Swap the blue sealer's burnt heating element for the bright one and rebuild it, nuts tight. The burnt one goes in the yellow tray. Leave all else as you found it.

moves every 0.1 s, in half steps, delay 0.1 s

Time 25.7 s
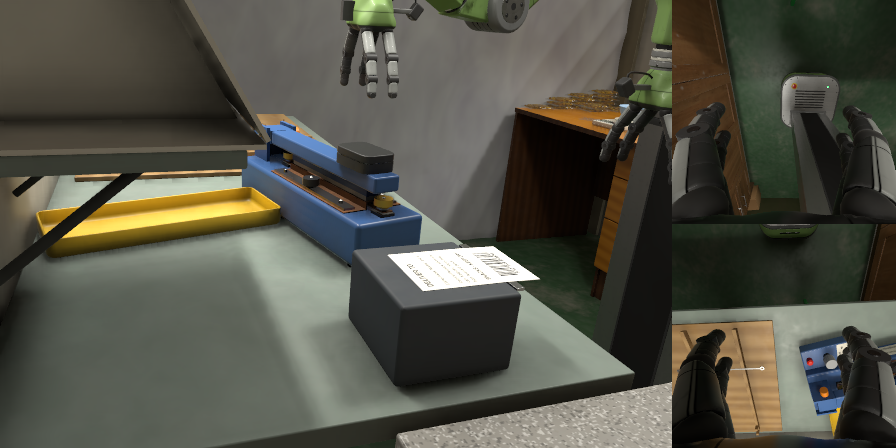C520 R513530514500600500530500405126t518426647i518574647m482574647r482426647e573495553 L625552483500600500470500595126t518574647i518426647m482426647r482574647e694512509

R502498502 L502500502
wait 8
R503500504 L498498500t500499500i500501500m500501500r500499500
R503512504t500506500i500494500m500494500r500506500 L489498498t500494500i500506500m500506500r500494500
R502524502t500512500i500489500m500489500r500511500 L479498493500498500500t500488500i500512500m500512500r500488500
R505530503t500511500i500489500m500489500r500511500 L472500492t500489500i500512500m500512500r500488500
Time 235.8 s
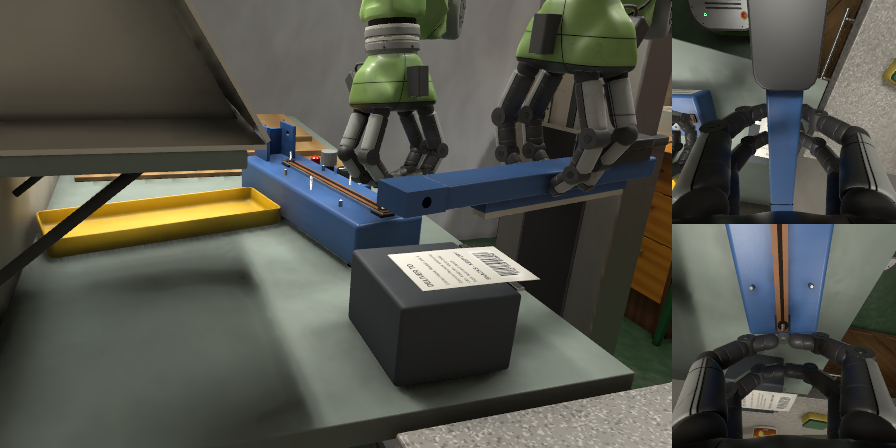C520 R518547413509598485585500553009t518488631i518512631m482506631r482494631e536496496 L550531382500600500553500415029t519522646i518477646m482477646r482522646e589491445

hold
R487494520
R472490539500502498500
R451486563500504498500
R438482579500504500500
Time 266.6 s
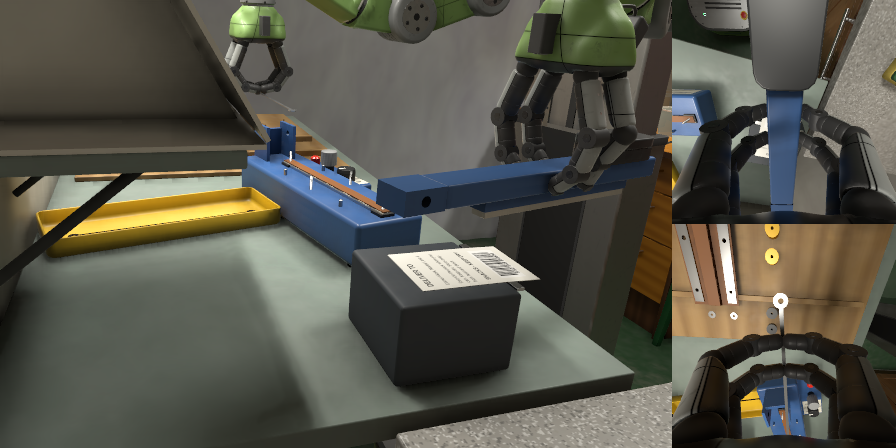C520 R465537515500600501592500540000t518493630i518506630m482507630r482493630e530501548 L550531382500600500553500415029t519522646i518477646m482477646r482522646e589491445

R552498384498494500500 Lt499467483i501546472m501546472r501454471
R554500386498494500500
R554498386498494498500
R554498386496492499500
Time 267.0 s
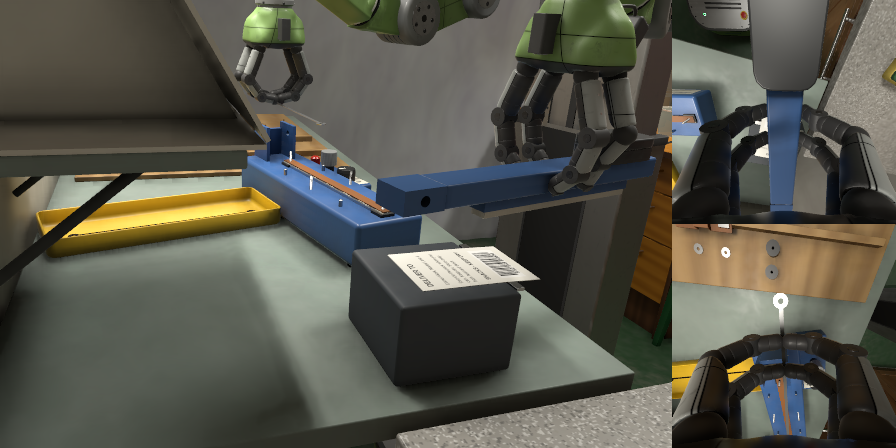C520 R475537491500600501589499545000t518493630i518506630m482507630r482493630e530502538 L550531382500600500553500415029t518522646i518477646m482477646r482522646e589491445

R553498388496492501500
R550500395496494501500
R545502405498496500500
R533510432498496498500
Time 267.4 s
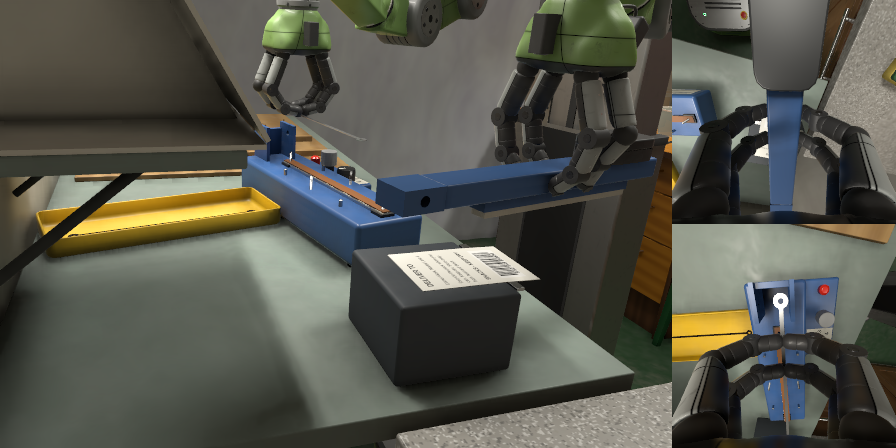C520 R486537467500600500587499549000t518493630i518506630m482507630r482493630e529501525 L550531382500600500553500415029t518522646i518477646m482477646r482522646e589491445

R522522458
R510536484
R504542497
R501538504
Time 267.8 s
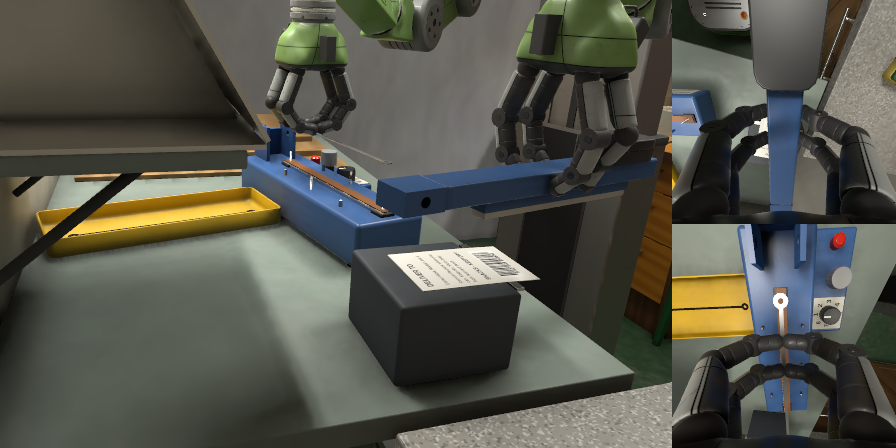C520 R492543456501600500586499551000t518493630i518506630m482507630r482493630e530505519 L550531382500600500553500415029t518522646i518477646m482477646r482522646e589491445

R501528504
R501516504
hold
hold
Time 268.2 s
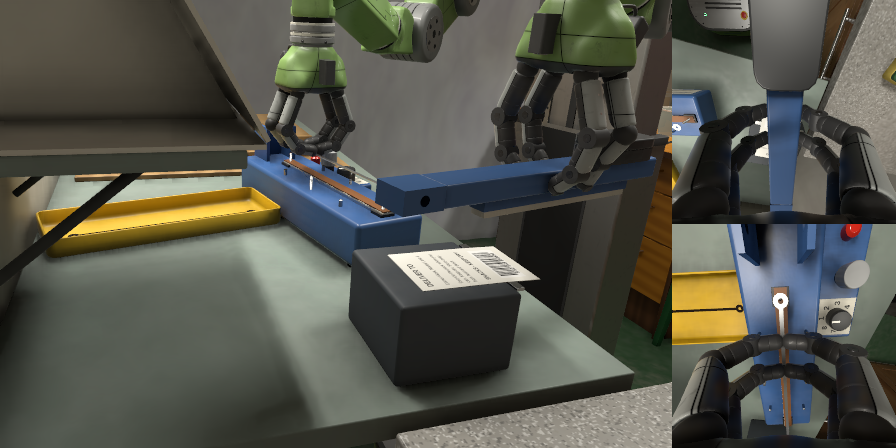C520 R492549456501600500586499551000t518493630i518506630m482507630r482493630e530507519 L550531382500600500553500415029t518522646i518477646m482477646r482522646e589491445

hold
hold
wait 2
R499498504
Re506460509
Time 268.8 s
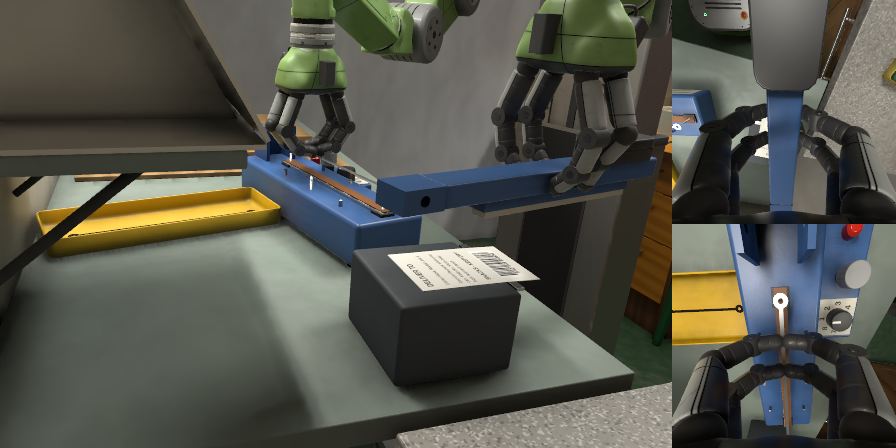C520 R491549456501600500586499551000t518493630i518506630m482507630r482493630e530508519 L550531382500600500553500415029t518522646i518477646m482477646r482522646e589491445

Re506460509
Re508458509
Re508458509
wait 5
R503506504498498502500
R503514504
R503518504
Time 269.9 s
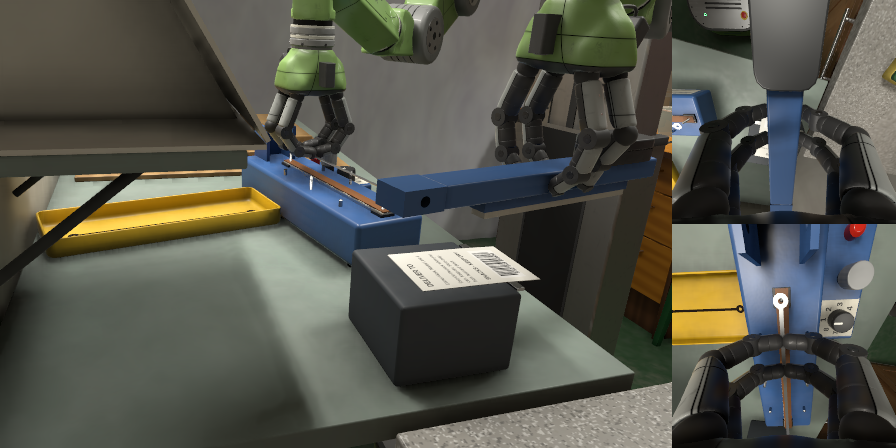C520 R491550456500600499586500552000t518493630i518506630m482507630r482493630e530508520 L550531382500600500553500415029t518522646i518477646m482477646r482522646e589491445

R501518504
R501516504
R501514504t500501499i500497498m500497498r500503498
R501506504t500501500i500499500m500499500r500501500
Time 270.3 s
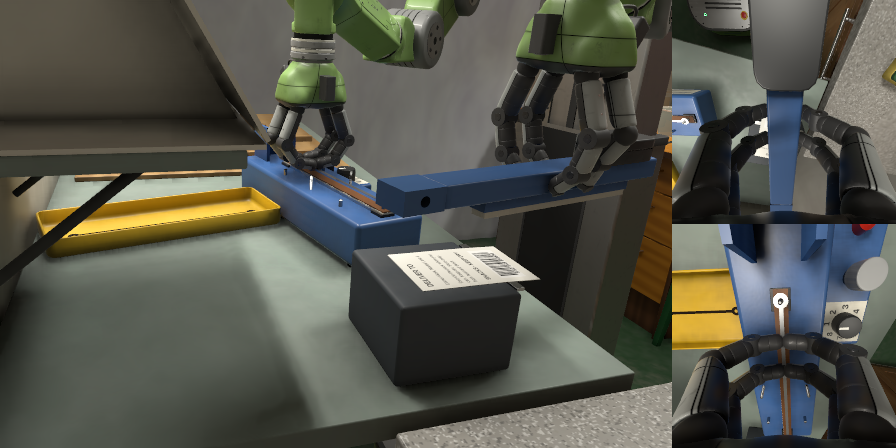C520 R491554456500600499586500552000t518493630i518506630m482507630r482493630e531510520 L550531382500600500553500415029t518522646i518477646m482477646r482522646e589491445

R501502504t500499500i500501500m500501500r500499500
Rt500498500i500502500m500502500
Rt500497500i500503500m500503500r500497500
Rt500498500i500503500m500503500r500497500
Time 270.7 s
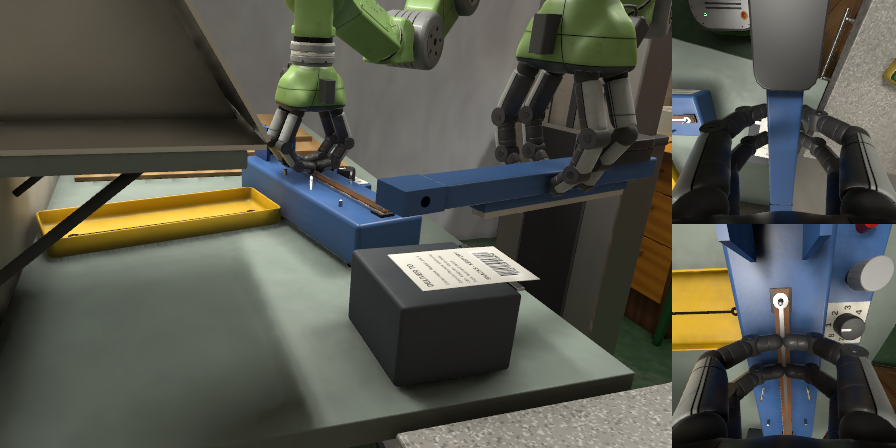C520 R491554456500600499586500552000t518491630i518507630m482508630r482492630e531511521 L550531382500600500553500415029t518522646i518477646m482477646r482522646e589491445

Ri500503500
hold
hold
R503478504t500497501i500503501m500503501r500497501
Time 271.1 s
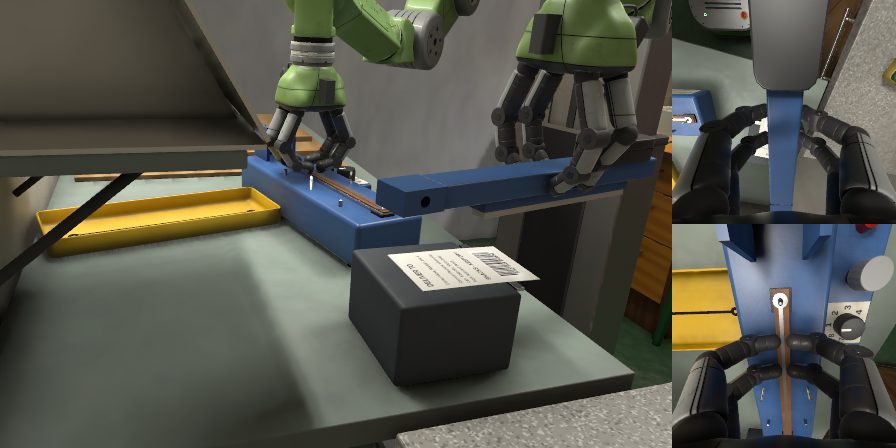C520 R491554456500600499586500552004t518490630i518510630m482510630r482490630e531511521 L550531382500600500553500415029t518522646i518477646m482477646r482522646e589491445

R501454504t500493501i500507501m500507501r500493501
R499430504m500506500r500494500
R493422509
R476436524500502500500
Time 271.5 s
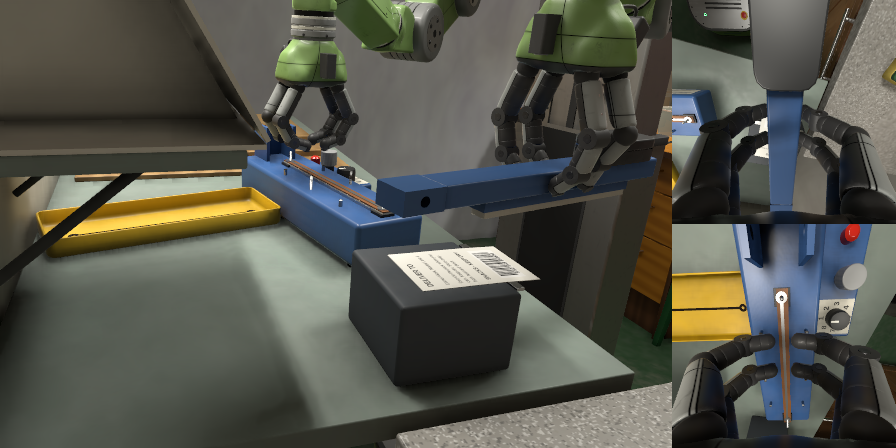C520 R491544456500600499586501552017t518484631i518516631m482516631r482484631e530507520 L550531382500600500553500415029t518522646i518477646m482477646r482522646e589491445

R454460540500506498500m500501500r500499500
R428482558500508498500
R410492571498508498500
R401498579498508498500
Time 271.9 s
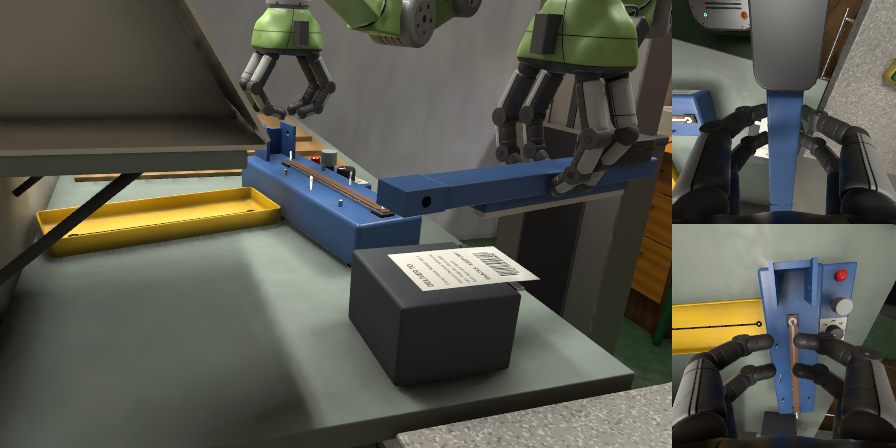C520 R480537465501600498588500548019t518483631i518517631m482517630r482483630e526502522 L550531382500600500553500415029t518522646i518477646m482477646r482522646e589491445

R398500582498510498500
R398500582498510500500
R399502579498510500500
R407518576498508500500
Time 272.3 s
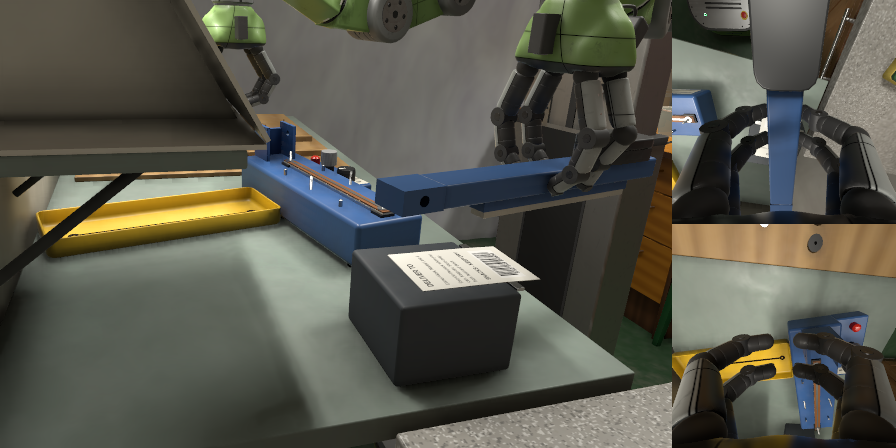C520 R458537481502600496591500542019t518483631i518517631m482517630r482483630e516500528 L550531382500600500553500415029t518522646i518477646m482477646r482522646e589491445

R414538571498508500500
R420564566498508500500
R424578559498508502500
R438576553498506502500
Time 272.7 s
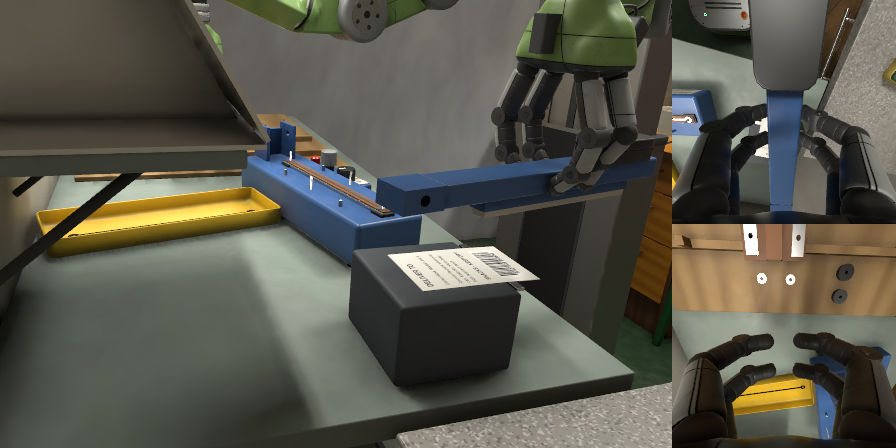C520 R440547495503600495593499537019t518483631i518517631m482517630r482483630e506501533 L550531382500600500553500415029t518522646i518477646m482477646r482522646e589491445

R450562543496504503500
R466544530496504503500
R481526517
R493512507
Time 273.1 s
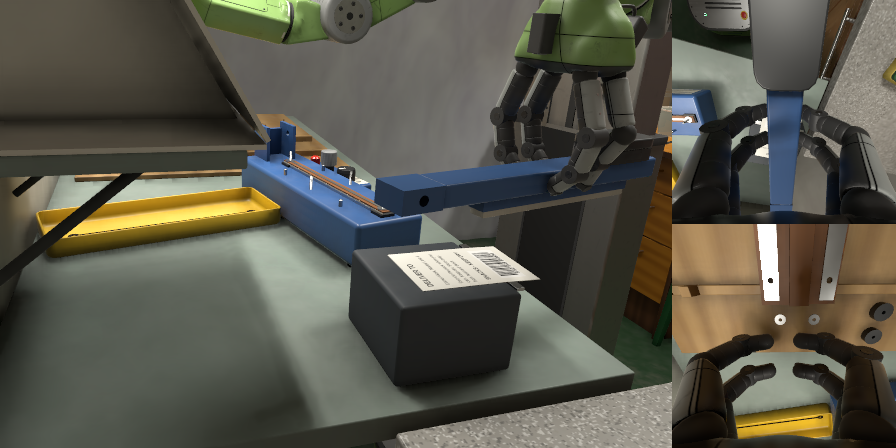C520 R430559503503600493594499534019t518483631i518517631m482517630r482483630e500502537 L550531382500600500553500415029t518522646i518477646m482477646r482522646e589491445

hold
R502500502
hold
hold
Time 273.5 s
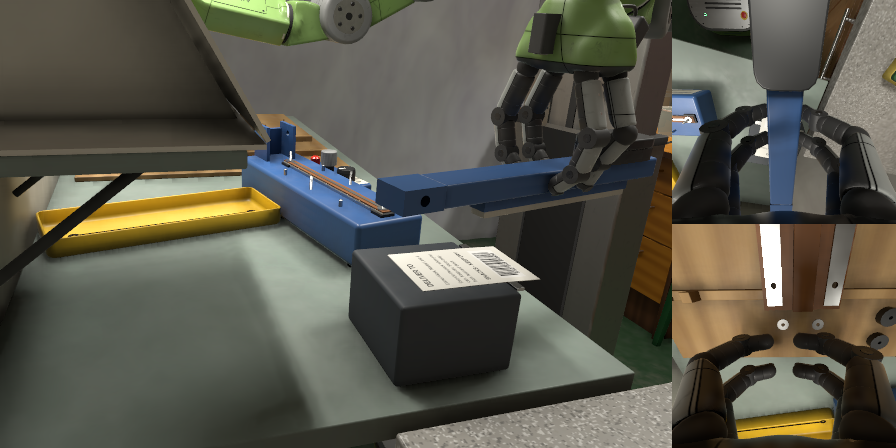C520 R430560503502600493594500534019t518483631i518517631m482517630r482483630e500502537 L550531382500600500553500415029t518522646i518477646m482477646r482522646e589491445

hold
hold
hold
R504498501
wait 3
R498508502500516500500
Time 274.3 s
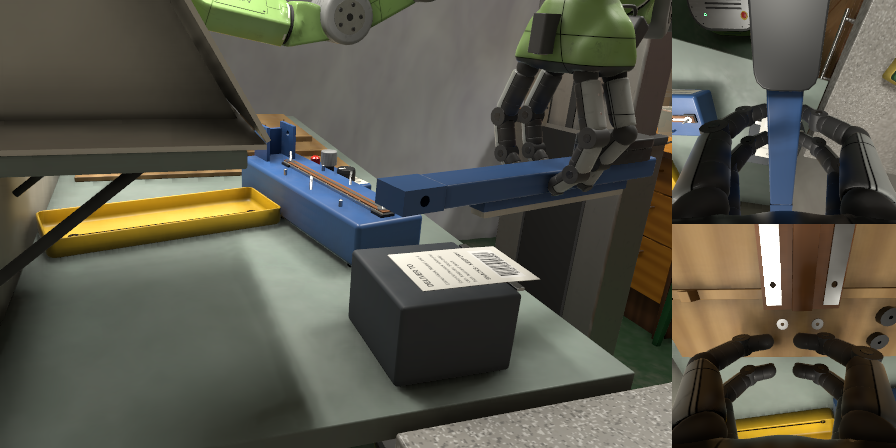C520 R430560503502600493594500534019t518483631i518517631m482517630r482483630e500503537 L550531382500600500553500415029t518522646i518477646m482477646r482522646e589491445

R496520503500532500500
R496530503500536500500
R498534502500532500500
R500528502500520500500
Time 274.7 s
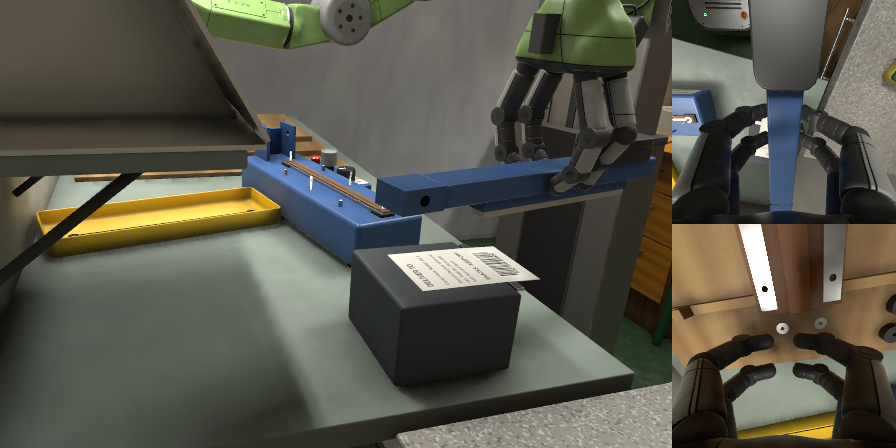C520 R429564503501600493599500517019t518483631i518517631m482517630r482483630e500503537 L550531382500600500553500415029t518522646i518477646m482477646r482522646e589491445

R502520502500510500500t500503500i500497500m500497500r500503500
R502510502t500506500i500494500m500495500r500505500
hold
R502500502t500504500i500495500m500495500r500505500
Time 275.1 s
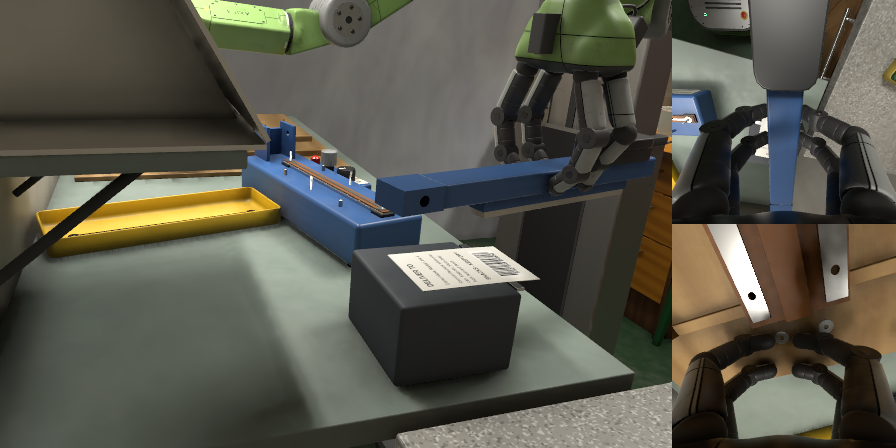C520 R429569503501600493600500507014t518486631i518515631m482515630r482485630e500504537 L550531382500600500553500415029t518522646i518477646m482477646r482522646e589491445

Rt500501500m500495500r500505500
Rt500498499i500499499m500495500r500505500
Rm500495500r500505500
Rm500495500r500505500
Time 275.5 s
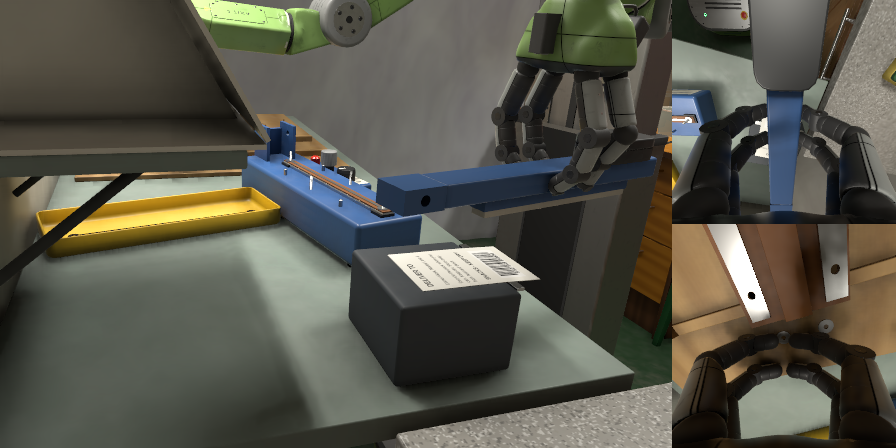C520 R429569503501600493600500507009t518487631i518512631m482509631r482491631e500504537 L550531382500600500553500415029t518522646i518477646m482477646r482522646e589491445

Rt500503500i500497499m500498499r500502499
Rt500504500i500496499m500498498r500502498
R503496504t500504499m500498497r500502497
R503484504i500495498m500497498r500503498
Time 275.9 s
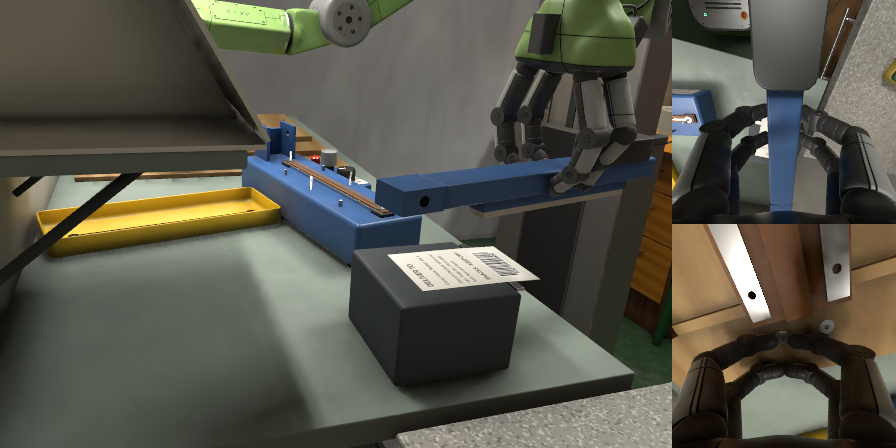C520 R428569503501600493600500507008t518487631i518512631m482507631r482493631e500504537 L550531382500600500553500415029t518522646i518477646m482477646r482522646e589491445

R503470504
R500464502i500494497
R502470502
R502482502
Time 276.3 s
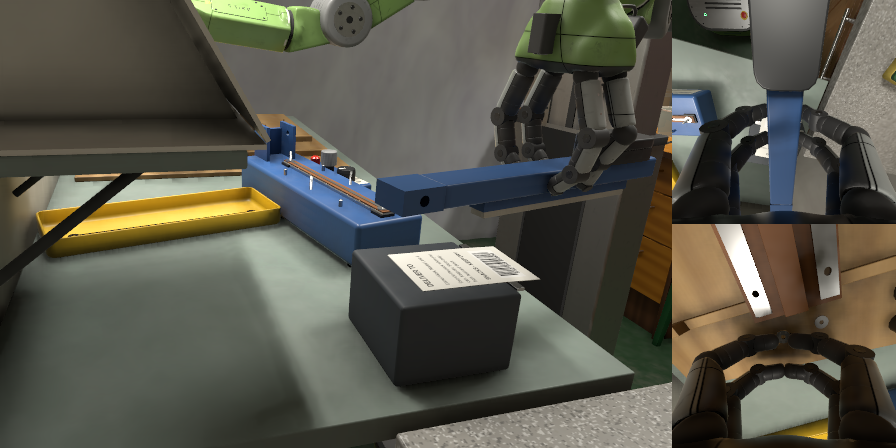C520 R429564503501600493600500507008t518488631i518512631m482506630r482494630e500503537 L550531382500600500553500415029t518522646i518477646m482477646r482522646e589491445

hold
hold
R513484494500496500500
R528466485500494500500
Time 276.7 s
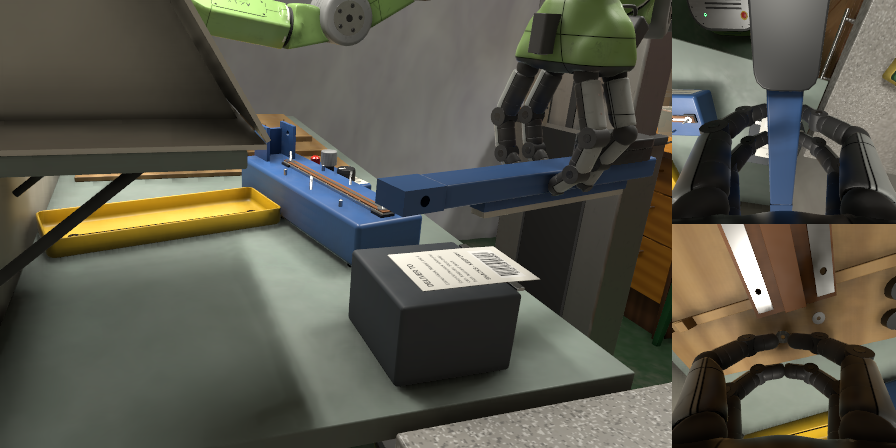C520 R429563503501600493600500507008t518488631i518512631m482506630r482494630e500503537 L550531382500600500553500415029t518522646i518477646m482477646r482522646e589491445

R546444474500490500500
R559430464500486500500
R568418457500484500500
R573416454500482498500
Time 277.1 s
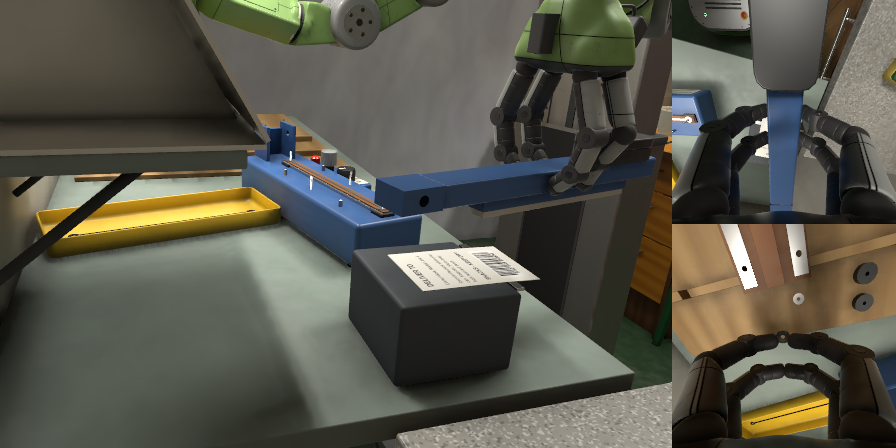C520 R437553497500600493599501514008t518488631i518512631m482506630r482494630e505504536 L550531382500600500553500415029t518522646i518477646m482477646r482522646e589491445

R581428448500480498500
R588446443500478498500
R595472438502478498500
R603488435502476498500
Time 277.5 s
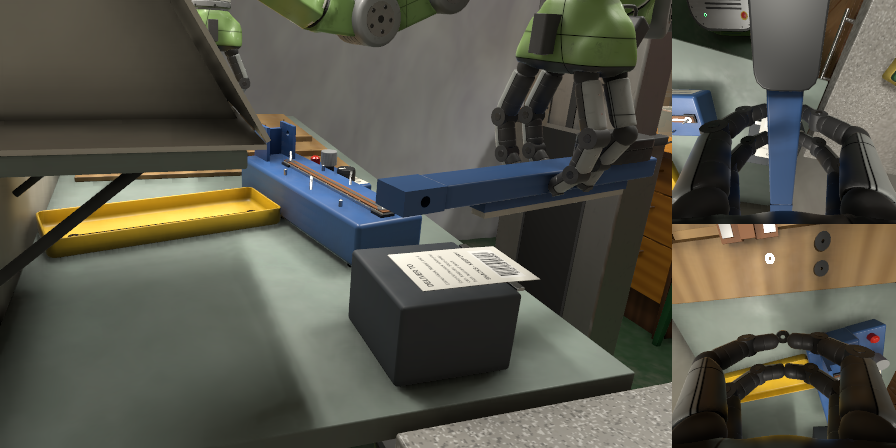C520 R453538486501600493596501527008t518488631i518511631m482506630r482494630e513502532 L550531382500600500553500415029t518522646i518477646m482477646r482522646e589491445

R606498432500474498500
R603498435500476498500
R594500440500478498500
R579504451500480498500
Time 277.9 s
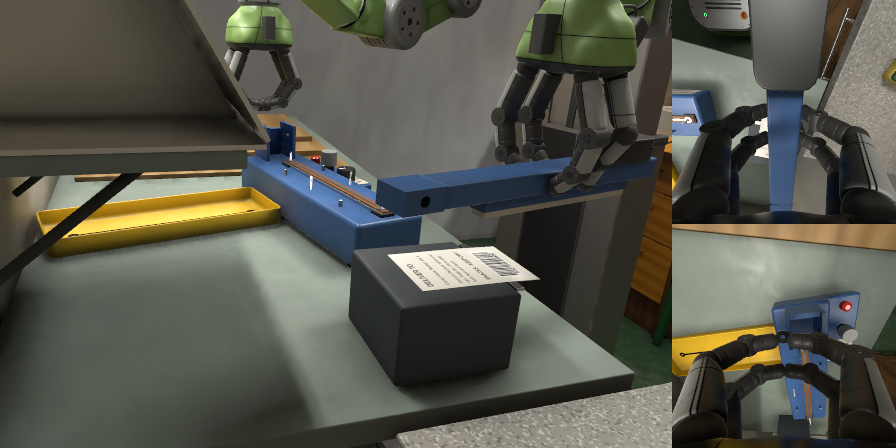C520 R474537472502600494590501544008t518488631i518511631m482506630r482494630e523503527 L550531382500600500553500415029t518522646i518477646m482477646r482522646e589491445

R555514467500486498500
R534524482500492498500
R515526493
R504522501
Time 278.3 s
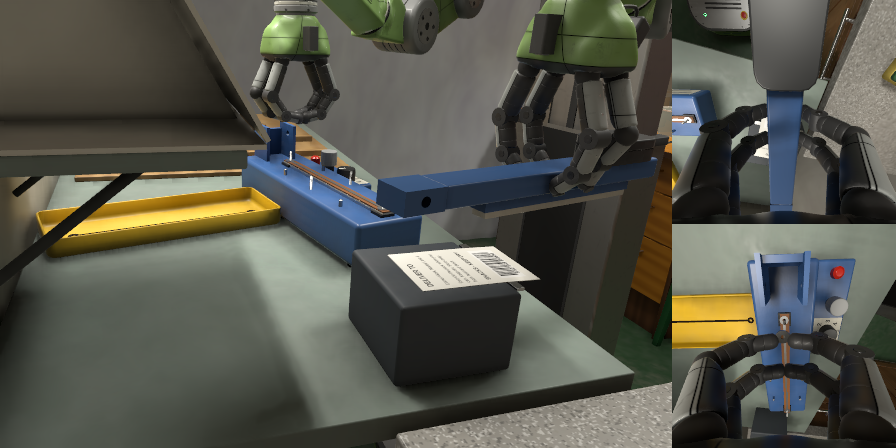C520 R486540464503600495585500553008t518488631i518511631m482506630r482494630e528505525 L550531382500600500553500415029t518522646i518477646m482477646r482522646e589491445

R501512504
R501506504
Re508464511
Re508462511
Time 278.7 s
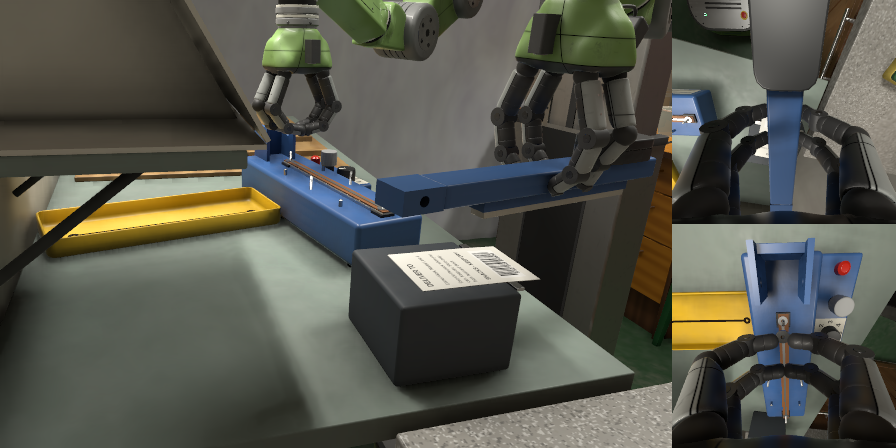C520 R487543463504600494585500553008t518488631i518511631m482506630r482494630e529507525 L550531382500600500553500415029t518522646i518477646m482477646r482522646e589491445

Re508464511
Re508464511
Re508462511
Re508462511
R501498506
hold
Re508464511
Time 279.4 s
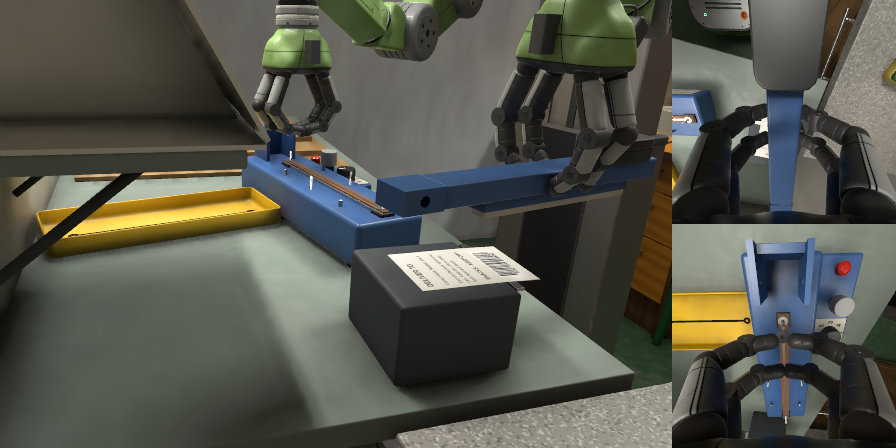C520 R487544463504600494585500553008t518488631i518511631m482506630r482494630e529507525 L550531382500600500553500415029t518522646i518477646m482477646r482522646e589491445

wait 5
R501512504
R501526504
R501532504
R501528504498500500500
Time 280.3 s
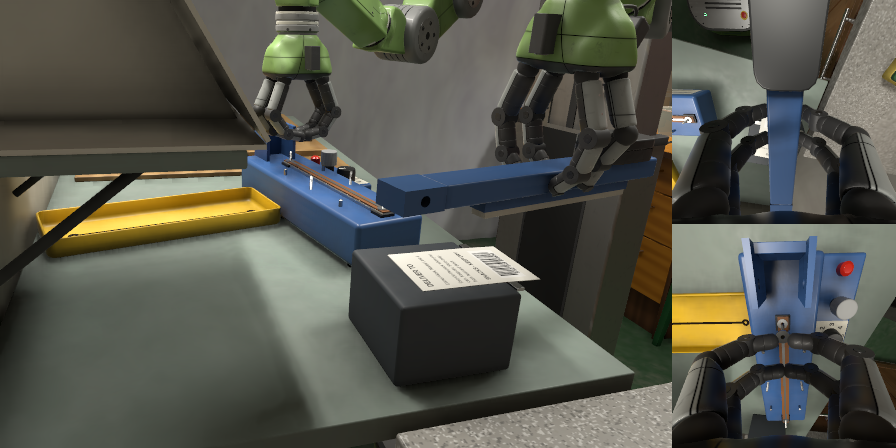C520 R487546464504600494585500553008t518488631i518511631m482506630r482494630e529509525 L550531382500600500553500415029t518522646i518477646m482477646r482522646e589491445

R501522504
R501518504
R501514504
R503512504i500496498m500498499r500502499
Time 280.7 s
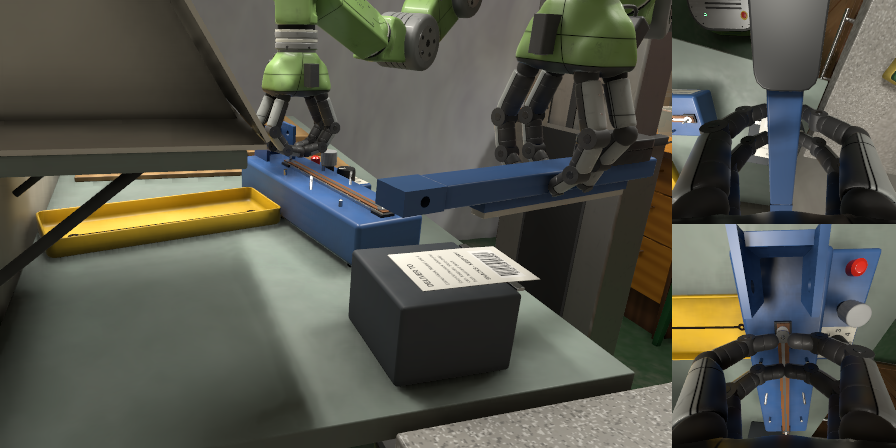C520 R486552464504600494585500553008t518488631i518511631m482506630r482494630e529512526 L550531382500600500553500415029t518522646i518477646m482477646r482522646e589491445

R501508504t500501500i500499500m500499500r500501500
R501504504t500499500i500501500m500501500r500499500
Rt500498500
Rt500497500i500503500m500502500r500498500
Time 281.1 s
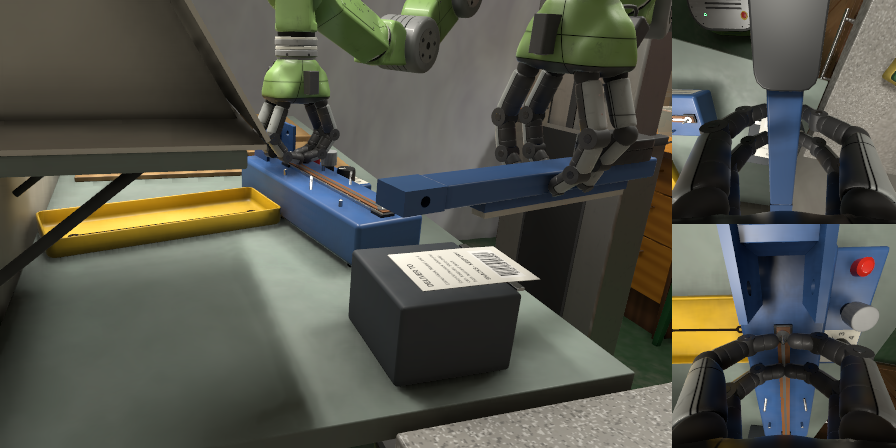C520 R486554464504600494585500553008t518487631i518512631m482507630r482493630e530513527 L550531382500600500553500415029t518522646i518477646m482477646r482522646e589491445

Rt500494500i500506500m500509500r500491500
Rt500497500i500505500
hold
Ri500501500
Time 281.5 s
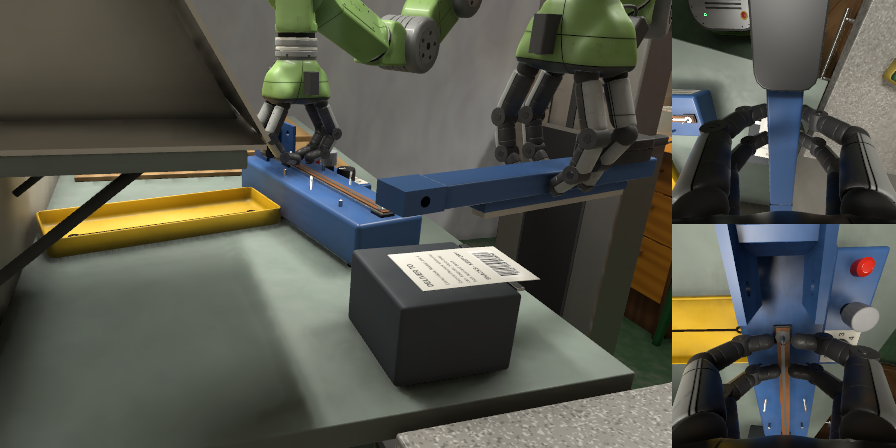C520 R487554464504600494585500553018t518482631i518516631m482513630r482487630e530513527 L550531382500600500553500415029t518522646i518477646m482477646r482522646e589491445

R500494502
R500476502
R501454504m500501500
R499434506
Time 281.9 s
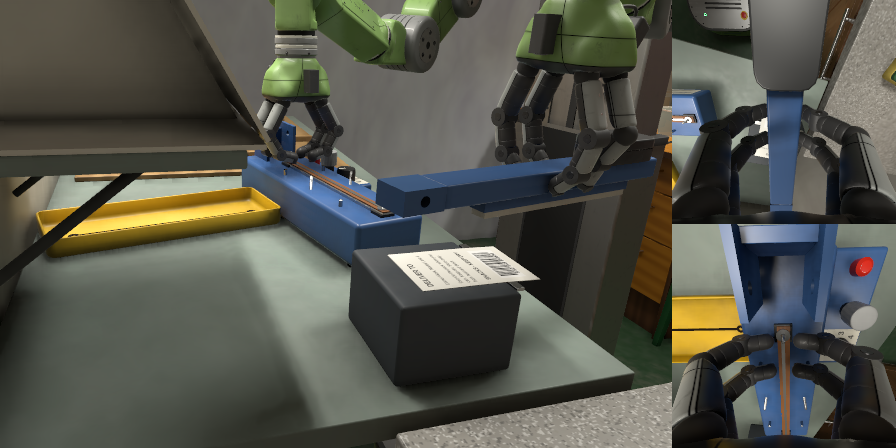C520 R487552463504600494585500553019t518483631i518517631m482516630r482484630e529512526 L550531382500600500553500415029t518522646i518477646m482477646r482522646e589491445

R494426511
R476440526500504500500r500499500
R455464546500506500500
R432484566502508500500
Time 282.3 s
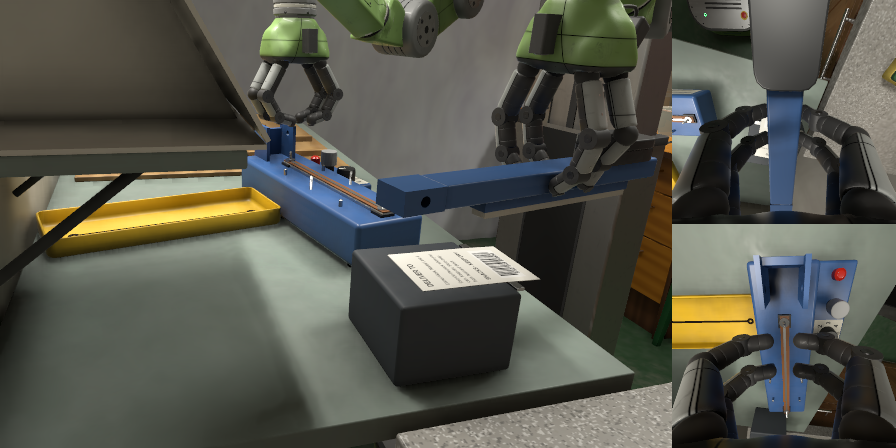C520 R484539466503600493585501552019t518483631i518517631m482517630r482484630e528505526 L550531382500600500553500415029t518522646i518477646m482477646r482522646e589491445

R418494580502512500500
R409498588500514500500
R407502590500512500500
R413516585500512500500
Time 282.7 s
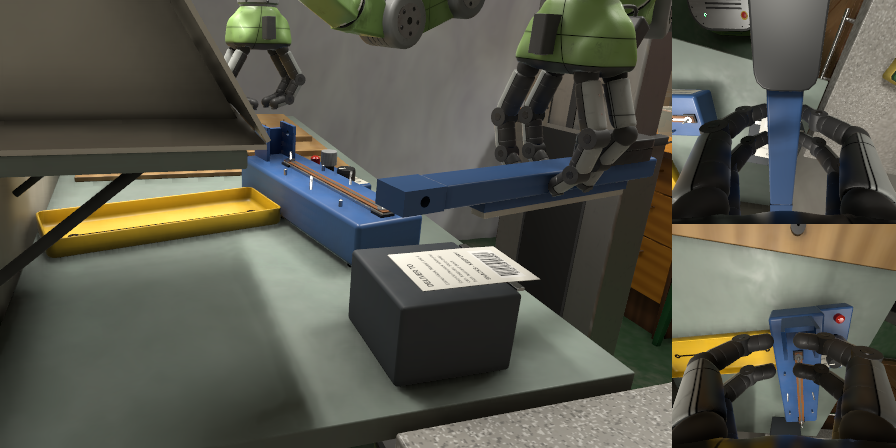C520 R468537481503600493589500545019t518483631i518517631m482517630r482483630e521503532 L550531382500600500553500415029t518522646i518477646m482477646r482522646e589491445

R420536580500512502500
R428560570500510502500
R437578563500508502500
R446580553500508502500
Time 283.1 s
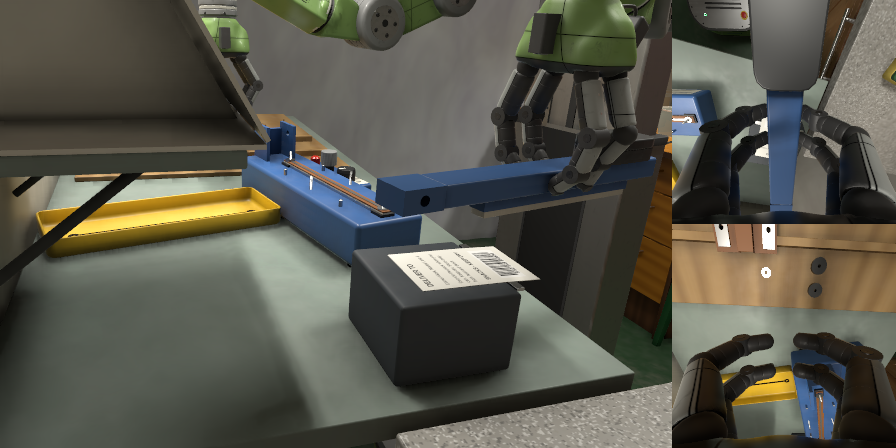C520 R451544497503600493592500538019t518483631i518517631m482517630r482483630e513505537 L550531382500600500553500415029t518522646i518477646m482477646r482522646e589491445

R456568544500508502500
R471546531
R485528519
R495512509
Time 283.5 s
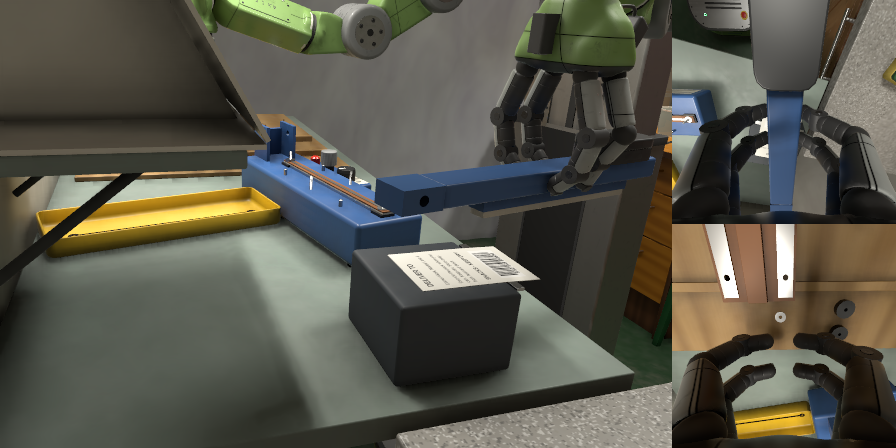C520 R441559506503600493594499534019t518483631i518517631m482517630r482483630e509509541 L550531382500600500553500415029t518522646i518477646m482477646r482522646e589491445

hold
hold
hold
R500500502
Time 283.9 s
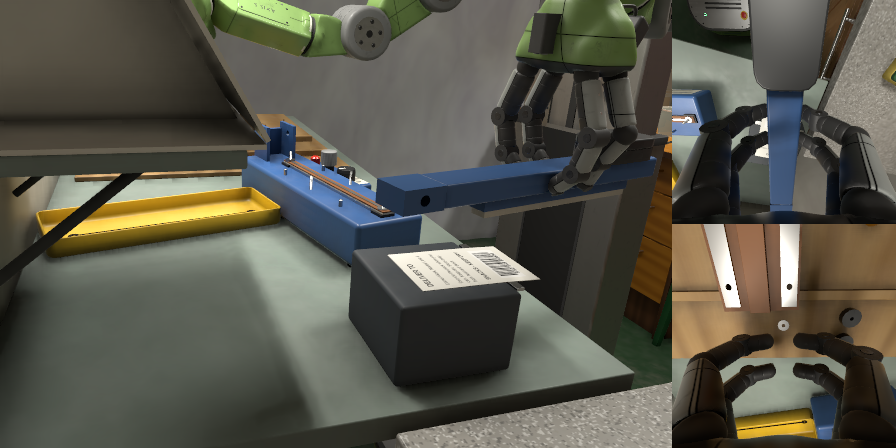C520 R440560507503600493594500534019t518483631i518517631m482517630r482483630e509509541 L550531382500600500553500415029t518522646i518477646m482477646r482522646e589491445

R500500502
R500502502
R502520502500502500500
R504538501
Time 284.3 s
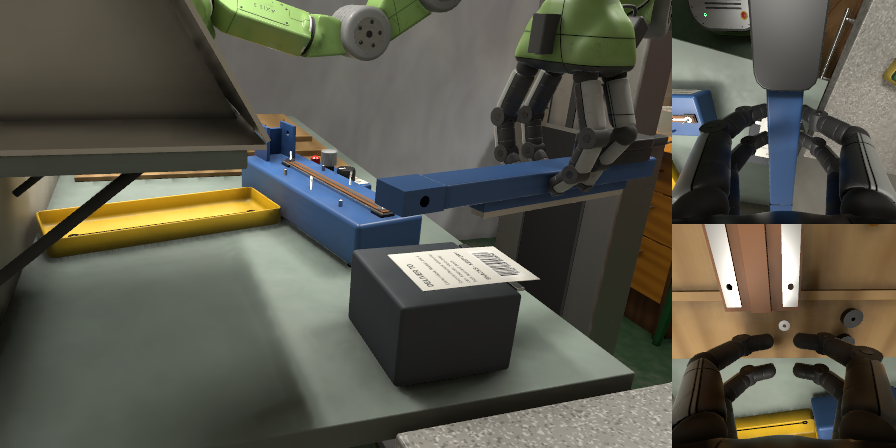C520 R440561507502600493594500534019t518483631i518517631m482517630r482483630e509509541 L550531382500600500553500415029t518522646i518477646m482477646r482522646e589491445

R503542504
R503532504t500503499i500497499m500498500r500502500
R502518502t500505499i500494499m500495500r500505500
R502508502t500505500i500495500
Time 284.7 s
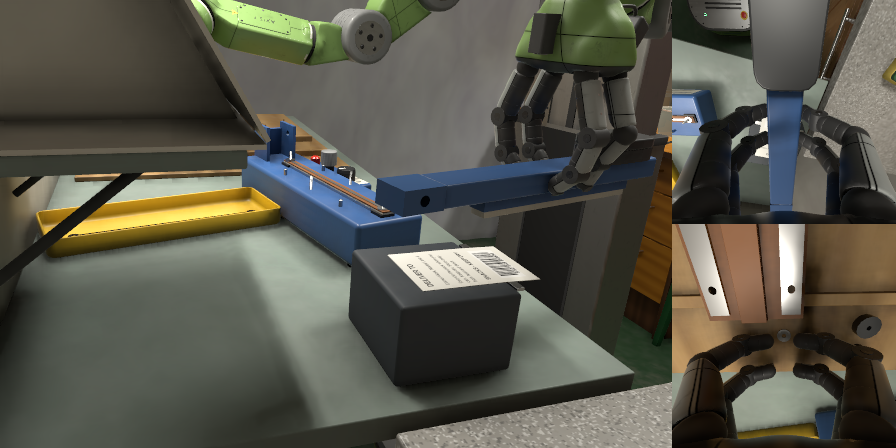C520 R440568507503600494594500533018t518483631i518517631m482517630r482483630e510511541 L550531382500600500553500415029t518522646i518477646m482477646r482522646e589491445

Rt500504500i500495500m500495500r500505500
Rt500500501i500498500m500495500r500505500
Rt500498500i500501500m500495500r500505500
Rm500495500r500505500
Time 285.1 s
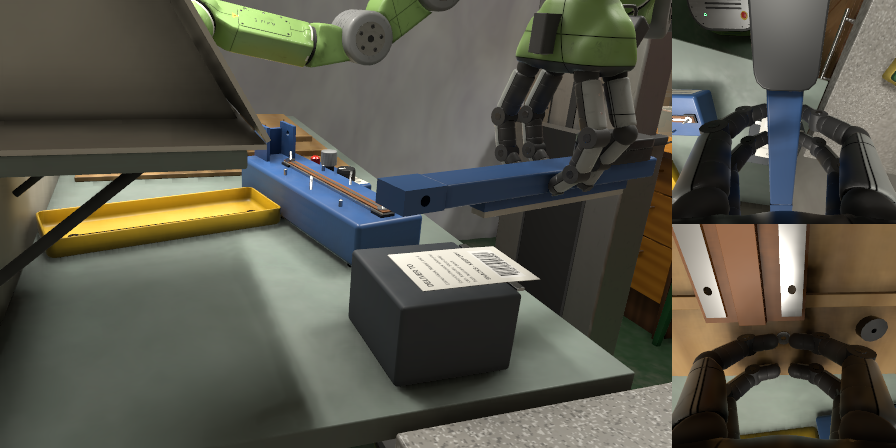C520 R440569507502600494594500533009t518487631i518513631m482511630r482489630e510511541 L550531382500600500553500415029t518522646i518477646m482477646r482522646e589491445

Ri500501500m500495500r500505500
Rt500501500i500499500m500499500r500501500
Rt500503499i500496499m500497498r500503498
R503498504 Lt501467483i499546472m499546472r499454472
R503484504t500503499i500495498
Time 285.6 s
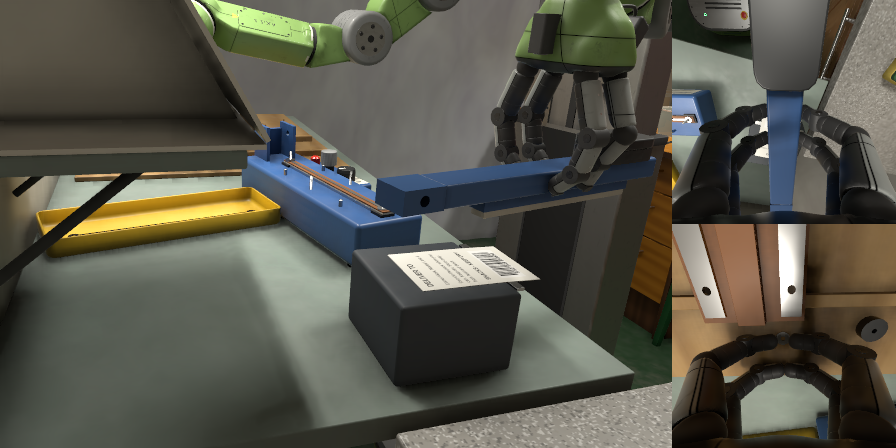C520 R440569507502600494594500533010t518487630i518512630m482507631r482493631e510511541 L550531382500600500553500415029t518522646i518477646m482477646r482522646e589491445

R500470502
R500464502
R502470502
R500482502
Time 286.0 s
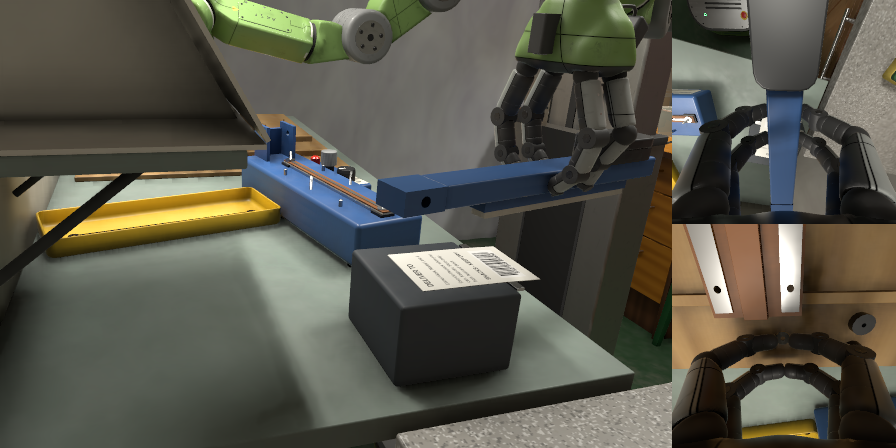C520 R440565507502600493594500533009t518487631i518512630m482506630r482493630e510511541 L550531382500600500553500415029t519522646i518477646m482477646r482522646e589491445

R500492502
hold
hold
hold
hold
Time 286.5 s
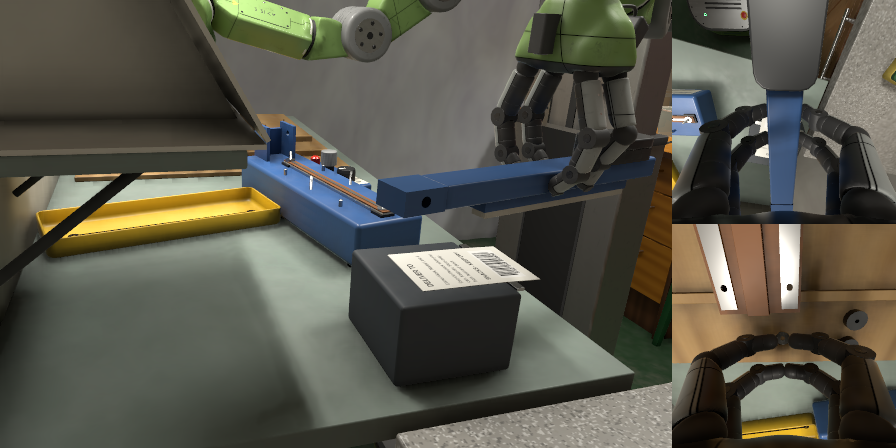C520 R440563507502600494594500533009t518487631i518512630m482506630r482493630e509510541 L550531382500600500553500415029t519522646i518477646m482477646r482522646e589491445

R502498502
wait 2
R511482490
R521462478498498500500
R533438464
R544424456498496500500
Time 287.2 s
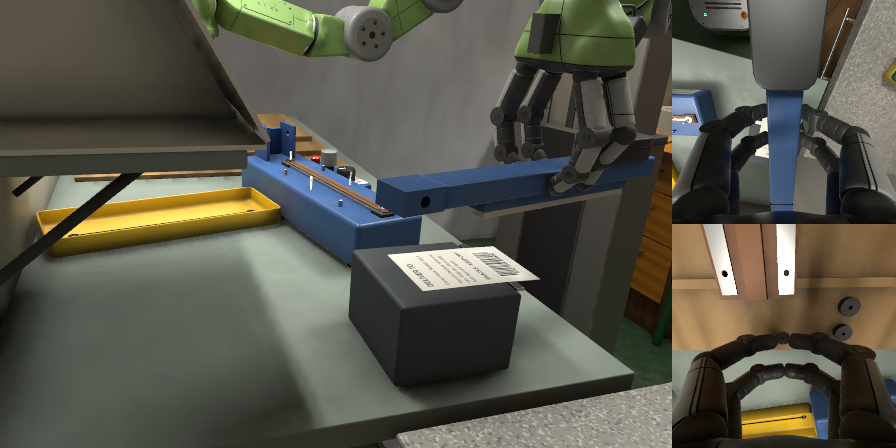C520 R443558504502600493594500534009t518487631i518512630m482506630r482493630e510510540 L550531382500600500553500415029t519522646i518477646m482477646r482522646e589491445

R550412445
R555414438498496498500
R563432427497494496500
R570458420497494496500
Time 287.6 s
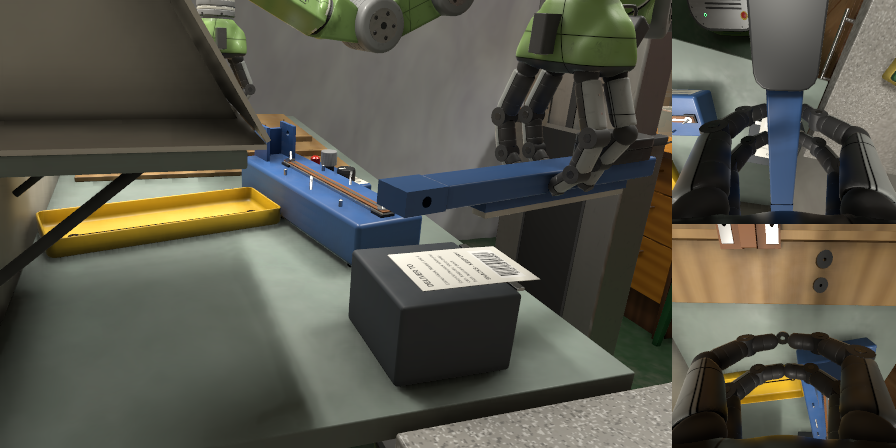C520 R453541491501600491593502536009t518487631i518512630m482506630r482493630e513505536 L550531382500600500553500415029t519522646i518477646m482477646r482522646e589491445

R577480411497494496500
R582492408497494496500
R584498407497492496500
R582498408496492499500
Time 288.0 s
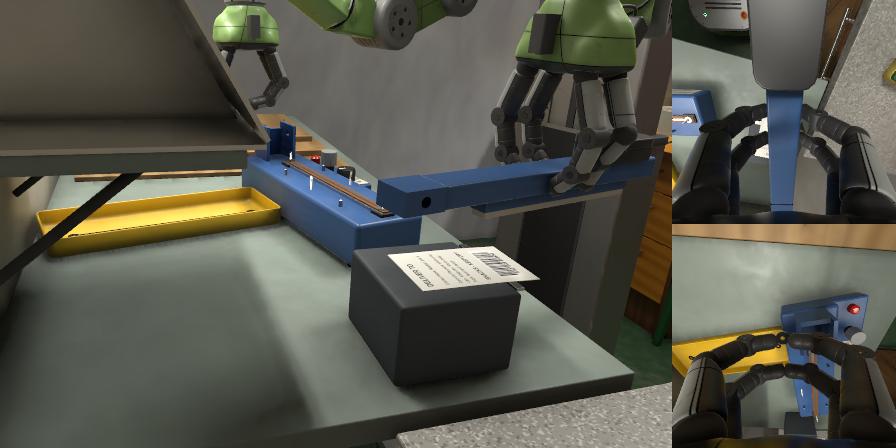C520 R469537472504599490592500540009t518487631i518512630m482506630r482493630e519503528 L550531382500600500553500415029t519522646i518477646m482477646r482522646e589491445

R582500406496494499500
R582504408496494499500
R582508408495494497500
R582510408495494497500
